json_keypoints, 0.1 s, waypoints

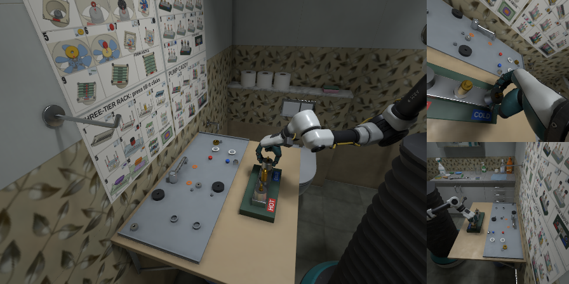R 366 -392 97, 0 0 -100, 71 -71 0, 33, tips 15 22 124, 24 70 125, 5 69 125, -10 43 56, -22 42 51. Base. Camera 676 237 638, -12 -83 -55, -98 17 -3
{"arm": {"points": [366.1, -391.8, 217.0, 347.3, -373.4, 97.0, 384.8, -410.9, 97.1], "thumb": [14.9, 21.7, 124.4], "index": [23.9, 70.3, 125.5], "middle": [5.4, 69.3, 125.2], "ring": [-9.8, 43.4, 55.6], "little": [-22.3, 42.2, 50.8]}, "base": [0.0, 0.0, 0.000]}

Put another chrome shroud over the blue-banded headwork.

{"arm": {"points": [366.0, -391.5, 215.6, 352.5, -378.3, 95.5, 379.9, -405.6, 95.7], "thumb": [16.0, 39.4, 120.4], "index": [22.6, 60.7, 123.5], "middle": [6.3, 60.9, 122.1], "ring": [-9.9, 43.6, 55.4], "little": [-21.6, 41.3, 50.9]}, "base": [-0.9, -0.4, 0.000]}
